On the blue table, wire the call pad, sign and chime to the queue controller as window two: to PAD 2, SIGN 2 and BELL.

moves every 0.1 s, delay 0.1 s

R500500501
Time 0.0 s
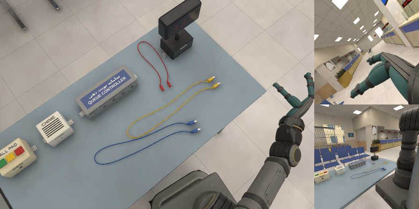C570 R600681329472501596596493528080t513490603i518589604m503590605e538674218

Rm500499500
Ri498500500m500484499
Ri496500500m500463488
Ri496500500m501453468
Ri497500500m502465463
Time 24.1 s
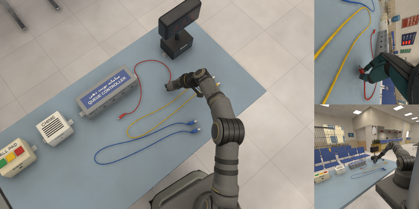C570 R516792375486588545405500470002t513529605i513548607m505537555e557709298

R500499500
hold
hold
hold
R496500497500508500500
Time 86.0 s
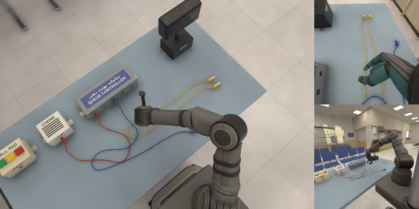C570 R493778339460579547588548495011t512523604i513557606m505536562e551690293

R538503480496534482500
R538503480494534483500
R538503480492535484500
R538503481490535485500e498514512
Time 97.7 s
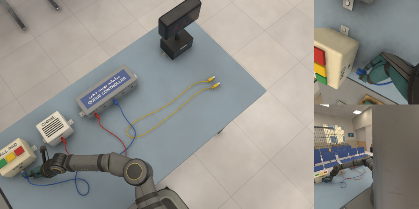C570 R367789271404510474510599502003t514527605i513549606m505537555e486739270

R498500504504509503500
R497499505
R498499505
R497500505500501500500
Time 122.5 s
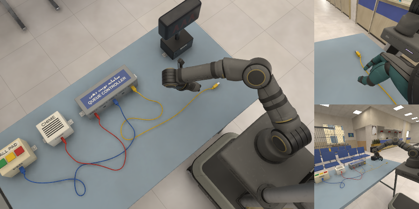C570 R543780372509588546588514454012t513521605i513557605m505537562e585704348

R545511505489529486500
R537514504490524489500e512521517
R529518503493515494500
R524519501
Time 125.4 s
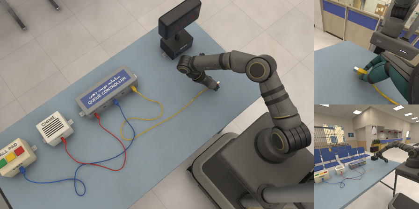C570 R569791376540589524565491424003t513528605i513550606m505537558e593714357

R498474498
R499482499
hold
hold
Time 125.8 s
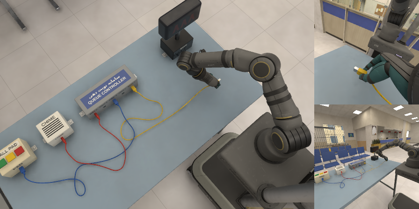C570 R568783375539589524565491425002t513528605i513550606m505537556e594709356

hold
R498500504504494504500
R496499508508488509500
R494499512512482514500
R493499514514478518500
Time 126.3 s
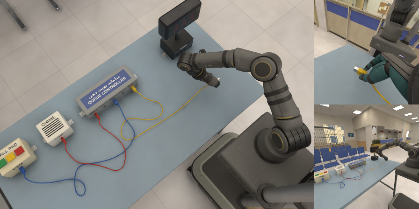C570 R567783377531589532572500430002t513528605i513550606m505537556e596704354

R493500515515475521500i501494498
R492500517514473523500t501507498i501493498
R492500518512473525500t501508497i501492497m500500499e534472487
R492501519509473526500t501509497m500500498
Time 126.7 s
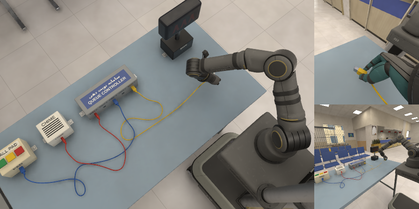C570 R563783383500586551584527454002t513528605i513550605m505537556e603695350

R493501519507473527500t501510497i501491497
R493501520505473527500t502511497i502490497m500500498
R492501521503473528500m500501498
R491502522500473528500t501510497
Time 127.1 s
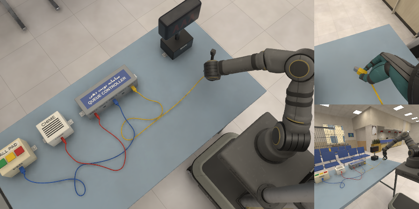C570 R559783390456574551580558486002t513529604i513550605m505537554e616687346

R491503523498473528500
R491503524496473528500
R491502525494473528500
R491502526492473527500
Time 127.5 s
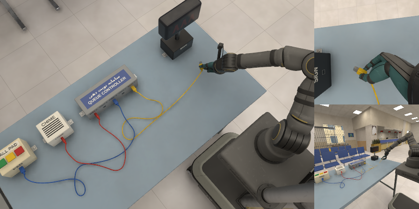C570 R553784397417550524553584510002t513529604i514550606m505538553e638698352

R491503526490474526500
R490505524489475524500
R491507519488478520500
R491509516489482516500
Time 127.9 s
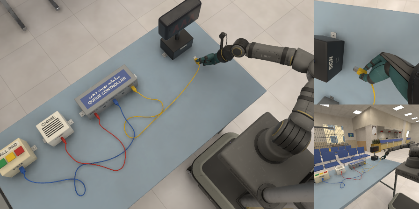C570 R549784404404526494525596512002t513529604i514550606m505538553e650724358

R488513517493488510500
R484515520
R483512520
R485506517500500501500
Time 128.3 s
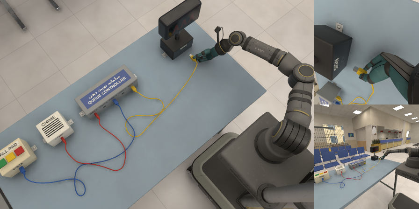C570 R544788411404510475509599505002t513529604i514550606m505538553e639743363

R491502511
hold
Rt502509497i501491497
Rt501505498i500494498
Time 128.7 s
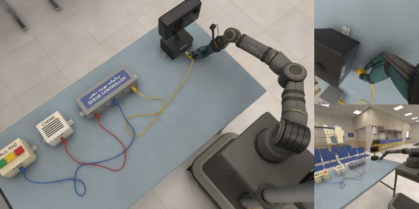C570 R541789415404509474509600504002t513529604i514550606m505538553e635744364

Rt501504499i500495499m500499501
Rm500499502
Rm500499503
R498500504501498500500
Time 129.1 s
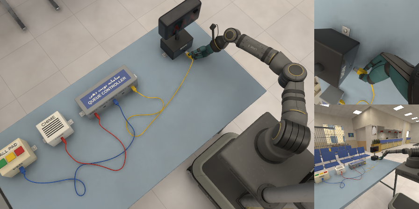C570 R541789415404510475509600505003t513528605i513550606m505537554e635744364

R495500507501496500500
R494500507501496500500
R495499506
R497499505
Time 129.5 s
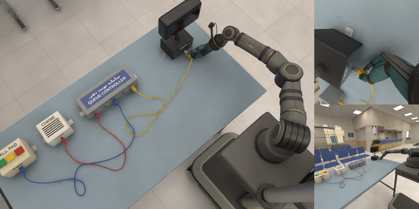C570 R540789416405510471508599506002t513528605i513550606m505537556e631744365

R497500504
R496500504
R496500504
hold
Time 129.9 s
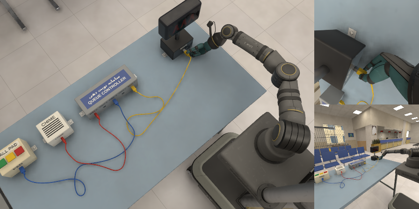C570 R539789418405510471508599506002t513528605i513550606m505537556e628744365

hold
Rt502506498i501494497
Rt502507498i501493497m500500499
Rt502508498i501492497
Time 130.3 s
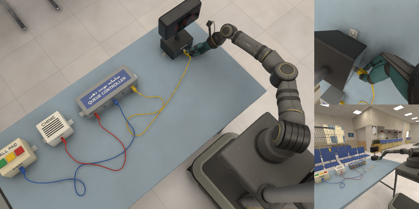C570 R538789418405510471508599506002t513528604i513550606m505537556e627744365

Rt502509497i501491497m500501498
Rt503514495i502487495
R499499502t504524489i505477489
R498498503t505533482i507468481
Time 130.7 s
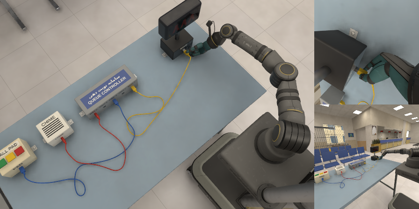C570 R538789418405510471508599506002t513529604i513550605m505538554e627744365

R497498504i508467480
R495497504t506532482m500500499
R494497505
R494496505
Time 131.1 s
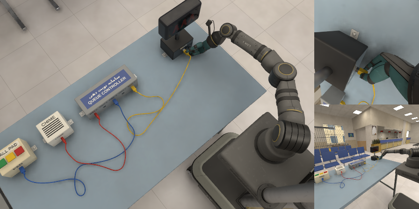C570 R538789419405510471509599506000t513531604i513550605m505538554e625744366

R494497506
R494497506
R494497506
R494497505
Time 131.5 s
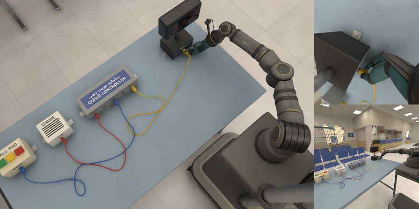C570 R537788420405510470509599506000t511532603i513551605m505538553e623744366

hold
Rt508529484i508466479
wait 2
R498498502
R499499501
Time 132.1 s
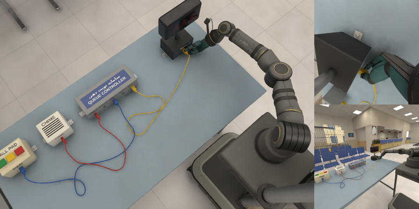C570 R536788421405510470509599506000t512532603i513551605m505538553e622744366

R500499499
R501499499
R501499499
hold
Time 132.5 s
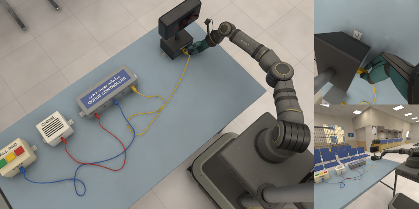C570 R536788420405510471509599506000t513532603i513550605m505538553e623744366

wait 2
Rt503516494i504481492
Rt499500500i500499500
Rt500499500i500501500
Rt500499500i500501500
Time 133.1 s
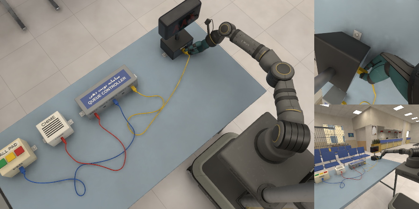C570 R536788420405510471508599506002t513530604i513552606m505538553e624744366

Rt501498499i500501499
Rt501498500i500501500
Rt500497500i500503500
Ri500503500
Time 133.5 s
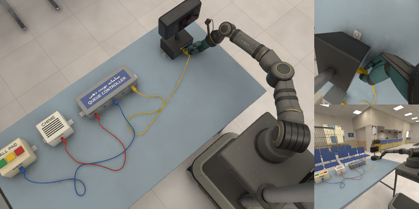C570 R536788420405510471508599506005t514528603i513554606m505538553e624744366

R502498500502500497500t500497500i500501499m500500501
R506496500506500492500i500499500m500499505
R512490500512500485500t500498501i500499500m500498506
R516484500517499479500t499498501m500499506
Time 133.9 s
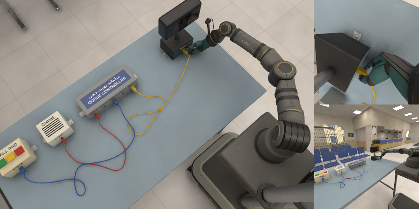C570 R538788420406517472514598510008t513525604i513556605m506537556e625743366

R518473498521499473500m500500504
R518463496525500469500
R519459490522500473500t500494500i500505500m500500502
R521464481514500483500t500489500i500511500
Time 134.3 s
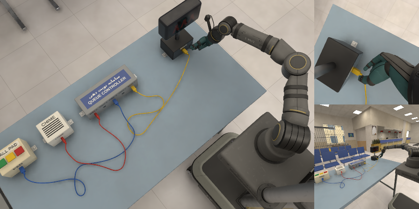C570 R544779420417553481544582536010t513523605i513556605m506536561e630725365

R525470472t500484500i500515500
R528472466t500482500i500517500
R528471465t500484500i500515500
R526472466
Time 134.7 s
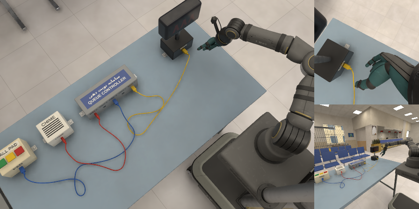C570 R554768410423562487552574543037t513506605i513574606m506536562e638708358

R523475470
R520479475
R514484482
hold
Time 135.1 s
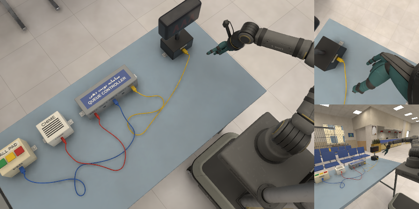C570 R563759400423563486552574543047t513498605i513580606m506536562e648700349

hold
hold
hold
hold
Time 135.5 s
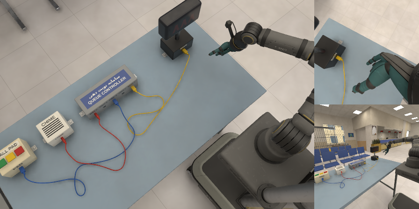C570 R564758398423562486552574542047t513498605i513580606m506536562e651699347

hold
hold
hold
R500499501
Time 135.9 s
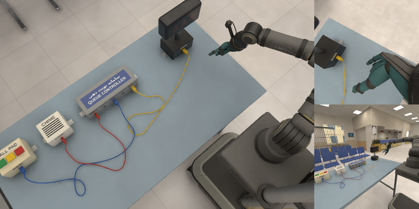C570 R564758398423562485552574542047t513498605i513580606m506536562e650700347

hold
hold
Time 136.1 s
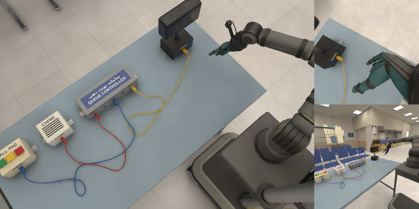C570 R564758398423562485552574542047t513498605i513580606m506536562e650700347

hold
hold
hold
hold
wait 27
done
